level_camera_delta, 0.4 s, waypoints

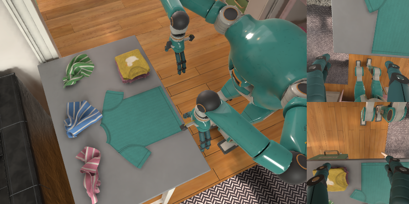R 113 884 736, 0 100 0, 44 0 -90, 126, tips 0 -75 146, 12 74 147, -12 74 147. L 178 870 366, 0 100 0, -44 0 90, 126, tips 0 75 145, 12 -74 147, -12 -74 147. Base. Camera 1740, 2 87 50, 100 -2 0

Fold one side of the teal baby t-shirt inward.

R498501500500500500500 L498501500500500500500 B585443485
